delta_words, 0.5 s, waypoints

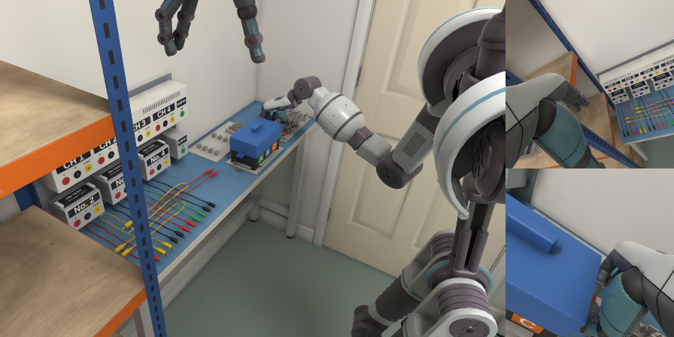R 109 782 1390, -6 100 4, -85 -7 52, 1, tips 23 41 133, 27 70 136, 9 56 78. L -53 199 617, 0 100 0, 96 0 -28, 119, tips 21 14 152, 30 -130 154, 6 -130 154. Base. Camera 1651, 2 58 81, 100 -4 0

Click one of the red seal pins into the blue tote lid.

R right 1 down 1 tipaway 0 open 2t500499500i501501500m500500501 L down 1 tipaway 0t500500500m500500500 B500500500
